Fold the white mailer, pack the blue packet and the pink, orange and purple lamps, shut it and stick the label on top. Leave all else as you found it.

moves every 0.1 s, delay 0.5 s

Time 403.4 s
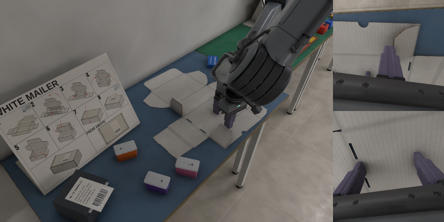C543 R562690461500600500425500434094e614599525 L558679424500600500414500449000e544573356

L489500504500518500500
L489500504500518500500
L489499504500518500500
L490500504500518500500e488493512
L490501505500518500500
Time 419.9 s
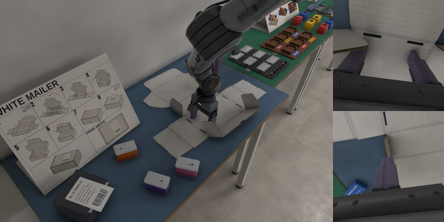C543 R552666494500600500425500433000e631592535 L536690437500600500434500575080e526567384

R508514492
R507504493
R508498493
R509496492
R510494492
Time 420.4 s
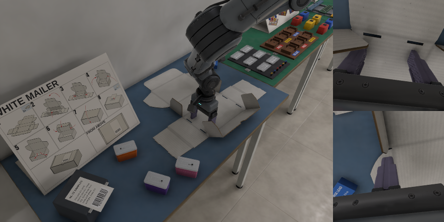C543 R545682503500600500425500433000e628595521 L536690437500600500434500575080e526567384

R510492491
R512490489
R513488487
R516488485
R517488482
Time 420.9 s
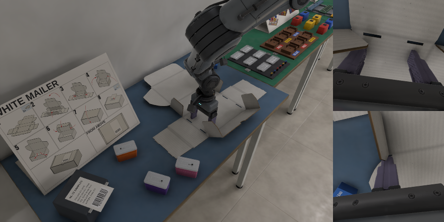C543 R547682501498600501425499434000e629595523 L536690437501600500434500575080e526567383

R519490480500500499500
R519492479501500500500
R520495480502499501500
R519498480502500502500
R518502482502500502500
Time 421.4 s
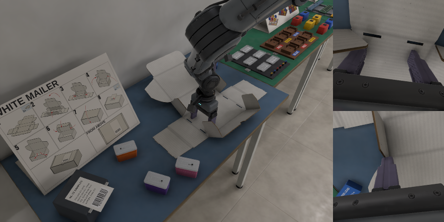C543 R550675497498600501425499434000e631594528 L535690437500600500434500575080e526567383

R517504483503500501500e472502517
R516507484503500501500
R514508487502500502500
R511507492
hold
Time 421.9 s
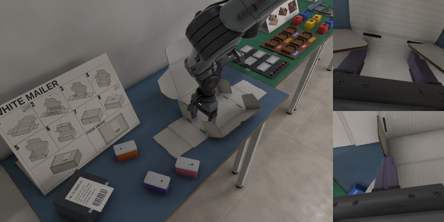C543 R558670487494600505425499434000e624593543 L535690437500600500434500575080e526567384

hold
L502493498
L504475497500500500496
R503503499500500499500 L509463492e490480482
L514463485e492479478
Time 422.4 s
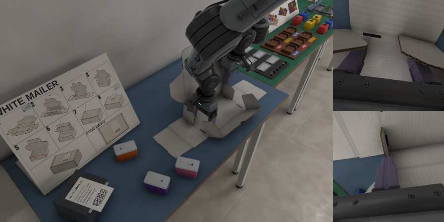C543 R564671480491599509425499434000e610594549 L535690437500600500434500575080e526567384

L520470478e497483474
L523477473e502487470
L514484468e511492462
L502493466e515494460
L493510475e510499478
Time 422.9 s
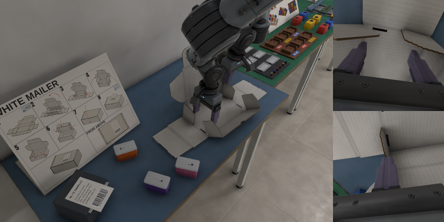C543 R564671481491599509425499433000e609594549 L538678435500600500434500576080e523562378

L489523489
L489514501
L491499508
R502504500 L489493511
L487493514500500501500
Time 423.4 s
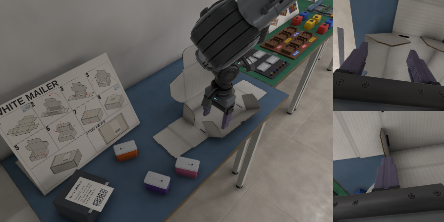C543 R564671480491599509425499433000e609594549 L544670418500600500434500575076e526556360

L487494516
L487497517
L487500516
L487501516
L490503514
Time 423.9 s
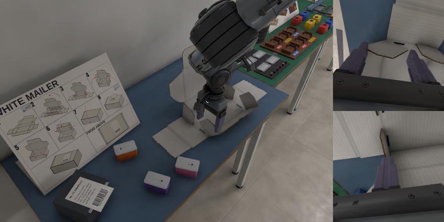C543 R564671480491599509425499433000e609594549 L538672420501600500434501575076e526556361

L493504512
L497506509
L500507506
hold
hold
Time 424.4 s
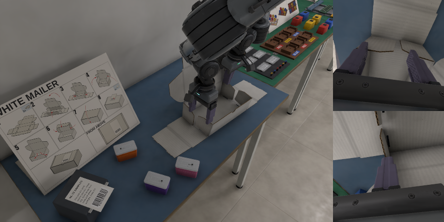C543 R564671480491599509425499433000e609594549 L531671429500600499435501576076e523557368

hold
R512487501499500498500
R524473502498501497500
R534479511497501497500
R542494520497501497500
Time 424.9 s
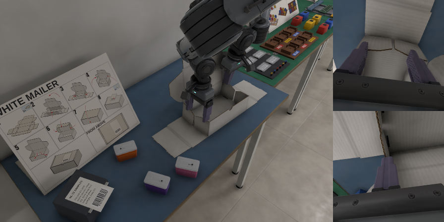C543 R564671480491599509425499434000e610594549 L529672431500600499435501576076e522558372

R548501523498501497500
R547502523498500498500
R545503524497500498500
R545506523497501498500e538471519
R539517520498501498500e528476513
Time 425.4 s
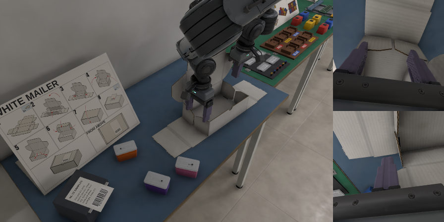C543 R575664483494600506425499434000e608591557 L529672431500600499435501576077e522558372

R529530516e522485504
R519541509499500499500e514498492
R507545504e506509485
R501535501
R501523501
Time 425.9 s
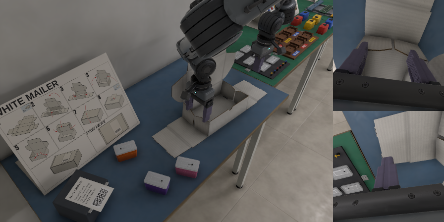C543 R600667496499600501424499435000e628577569 L529672431500600499435501576076e522558372

R501515501
R499510500
R497505498
R495502497
R494501495
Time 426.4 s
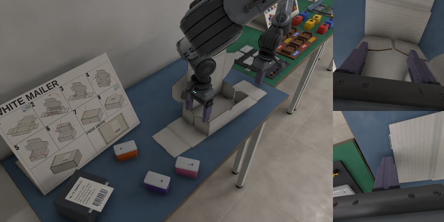C543 R607687499500600500424500435000e634577565 L529672431500600499435501576076e522558372

R493501494
R495497496
R495492496
R493486495
R492482493
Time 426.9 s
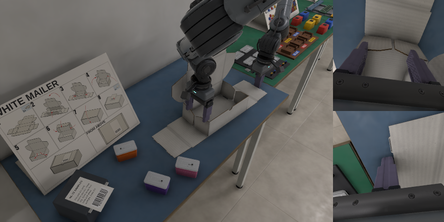C543 R606690498500600500424500435000e634579562 L529672431500600498435501576076e522557372

R490480491
R488480490
R484481487e492502502
R484483487
R495493496
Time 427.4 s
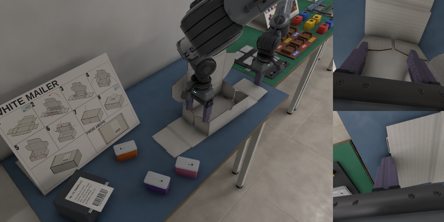C543 R605686498501600501424501435000e634579563 L529672431500600498435501576076e522558372

R509505508
R516515513
R515521513
R508525507
R502525503
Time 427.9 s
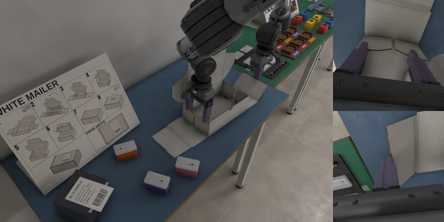C543 R601676494501600501424501435000e632578565 L529672431500600498435501576076e522557372

R500516501
R501505501
hold
hold
hold
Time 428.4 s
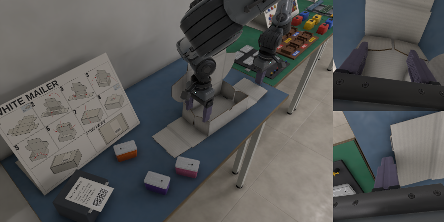C543 R606687499500600500424500435000e635577565 L529672431500600499435501576076e522557372

R499501499498500503500
R496501497495500506500e497498505
R494499496493500508500
R492496495492500510500
R491488493490500512500
R489480492488500514500
R487474490487500515500
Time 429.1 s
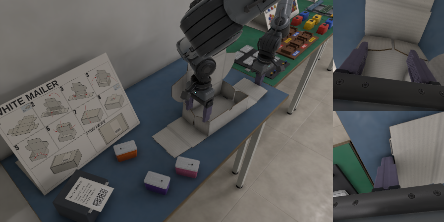C543 R606690498498600498424497435000e635578563 L529672431500600499435501576076e522558372

R485470489488500514518
R484469488492500509500
R482470486496500505538
R481474485498500503500
R482479486499500501540e496504499
